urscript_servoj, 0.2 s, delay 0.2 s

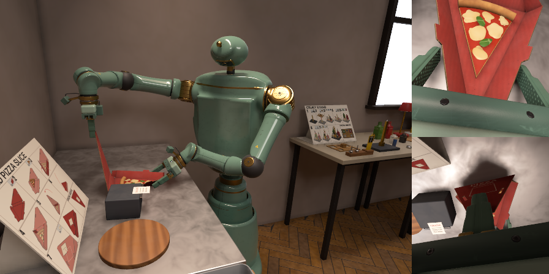R joints 112 48 -100 76 -118 113 31, 568 -346 235, -1 1 -100, -65 -76 0, 0. L joints 48 -1 -94 95 9 -75 -91, 392 -196 18, 65 -55 -53, -65 -76 0, 110. Torso joints 299. Base. Camera 1150 513 506, -83 -49 -27, -52 86 3
servoj([1.9566, 0.8401, -1.7378, 1.3290, -2.0620, 1.9748, 0.5424]) # right
rq_move(255) # right
servoj([0.8457, -0.0165, -1.6319, 1.6663, 0.1488, -1.3083, -1.5846]) # left
rq_move(0) # left
set_torso([0.299])
set_base([0.000, 0.000, 0.0000])

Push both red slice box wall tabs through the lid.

servoj([1.9586, 0.8376, -1.7402, 1.3254, -2.0674, 1.9737, 0.5409]) # right
servoj([0.8307, 0.0010, -1.6450, 1.6861, 0.1021, -1.3055, -1.5638]) # left
